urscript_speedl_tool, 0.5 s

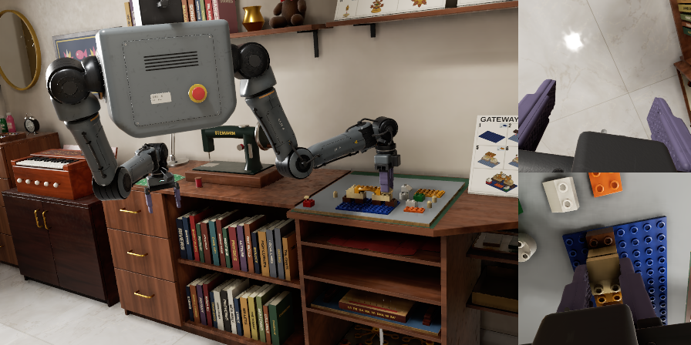R 395 523 1690, 0 100 0, -55 0 -84, 30. L -408 558 1809, 0 100 0, 93 0 36, 94. Base. Camera 1367, -2 25 97, 100 9 0

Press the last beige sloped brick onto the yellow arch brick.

speedl(in_tool([-0.004, 0.000, 0.020, 0.00, 0.00, 0.00]), a=5) # right
rq_move(255) # right
speedl(in_tool([0.000, 0.000, 0.000, 0.00, 0.00, 0.00]), a=5) # left
rq_move(0) # left
set_base([0.000, 0.000, 0.000])
